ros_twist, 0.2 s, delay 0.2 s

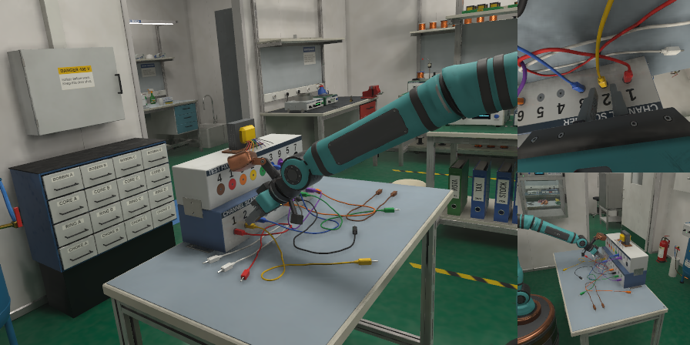R 721 79 71, 74 9 -67, -12 99 0, 24. Camera -41 804 481, 68 -68 -26, -72 -69 -9

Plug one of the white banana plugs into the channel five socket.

twist: {linear: {x: -0.134, y: 0.067, z: 0.142}, angular: {x: -0.02, y: 0.13, z: 0.49}}
gripper: {position: 0.024}
